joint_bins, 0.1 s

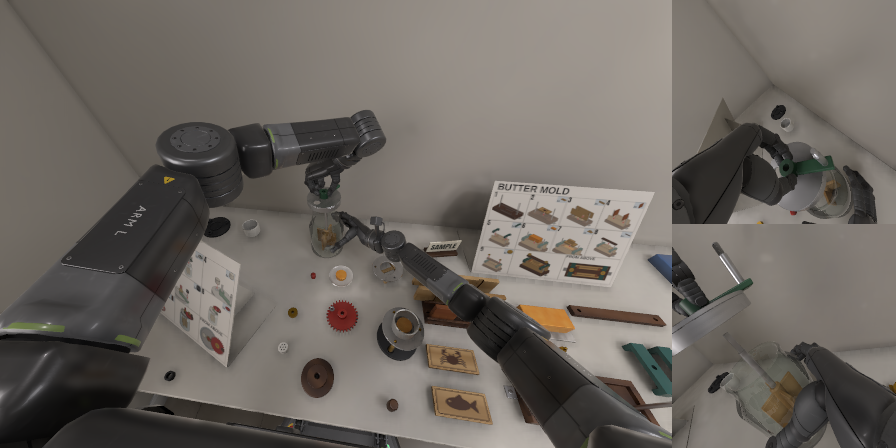R joints 46 13 -63 57 118 -19 0, 575 88 87, -10 92 -37, 99 11 0, 96, tips 15 -31 111, 21 125 112, 4 125 113, -13 126 109, -30 122 88. L joints 97 6 -101 61 70 -108 129, 580 107 255, 5 1 -100, -21 -98 -2, 17, tips 16 -30 124, 24 -63 125, 7 -63 125, -10 -43 56, -22 -42 51. Torso joints 378. Base. Head 7 46. Camera 75 9 652, 69 9 -72, 12 -99 0

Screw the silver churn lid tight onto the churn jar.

128 128 128 128 128 128 128 255 128 128 128 128 128 128 128 128 128 128 128 128 128 128 128 126 128 128 128 127 129 129 7 128 128 128 128 128 128 128 128 128 128 128 128 128 128 128 128 128 128 128 128 128
